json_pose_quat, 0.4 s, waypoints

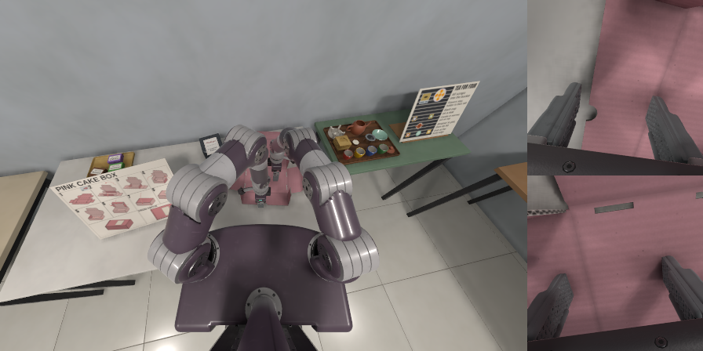R 524 -65 15, 0 0 -100, -100 -1 0, 93. L 354 14 26, 4 1 -100, 100 -1 4, 68. Base. Head 0 60. Camera 8 0 861, 50 0 -87, 0 -100 0
{"right": {"position": [0.524, -0.065, 0.015], "rotation": [0.000, -0.710, 0.704, 0.000], "gripper": 0.093}, "left": {"position": [0.354, 0.014, 0.026], "rotation": [0.010, 0.711, 0.703, 0.015], "gripper": 0.068}, "base": [0.000, 0.000, 0.000], "head": [0.000, 1.045]}

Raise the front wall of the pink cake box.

{"right": {"position": [0.521, -0.066, 0.006], "rotation": [-0.001, -0.710, 0.704, 0.001], "gripper": 0.094}, "left": {"position": [0.364, 0.015, 0.016], "rotation": [0.042, 0.718, 0.693, 0.042]}, "base": [0.000, 0.001, 0.000]}
